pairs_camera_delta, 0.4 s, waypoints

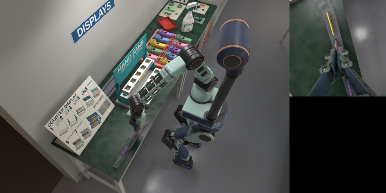R -48 199 1320, -1 58 81, 87 41 -28, 2. Base. Camera 1266, 0 -59 -81

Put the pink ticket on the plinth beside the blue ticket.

position x=-2 y=-61 z=-15 rotation rx=+0.0 ry=+0.1 rz=-0.1 grip=-2 | base forward=+0 left=+0 turn_left=+0.0
